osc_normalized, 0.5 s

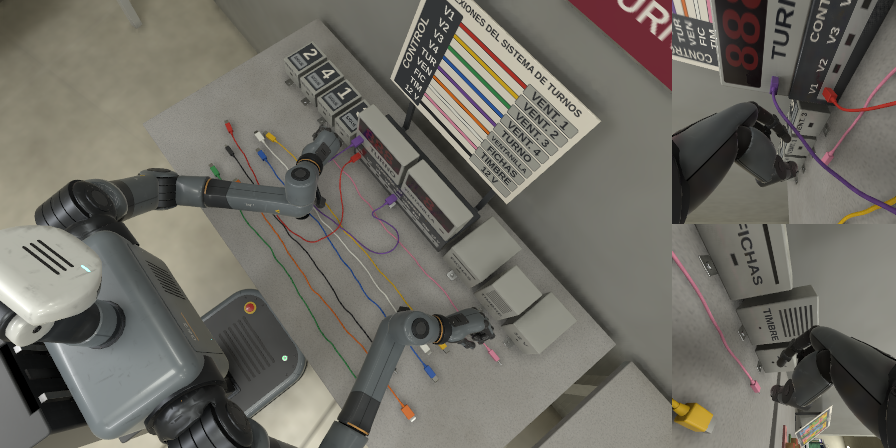R 598 -410 901, 17 -68 -71, 97 -1 25, 16, tips 16 24 123, 25 69 125, 6 44 75, -13 40 66. L 603 235 922, 19 68 -71, -96 -1 -27, 17, tips 17 -23 123, 26 -69 125, 6 -44 75, -13 -40 67. Base. Camera 289 -247 1982, 18 24 -95, 80 -60 0

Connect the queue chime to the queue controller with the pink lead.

[0.102, -0.349, -0.187, 0.010, 0.019, -0.348, 0.66, 0.000, 0.000, 0.000, 0.000, 0.000, 0.000, 0.000, 0.000, 0.000, 0.000, 0.000, 0.000, 0.068, 0.057, -0.269, 0.003, 0.009, 0.322, 0.66, 0.000, 0.000, 0.000, 0.000, 0.000, 0.000, 0.000, 0.000, 0.000, 0.000, 0.000, 0.000, 0.000, 0.000, 0.000]
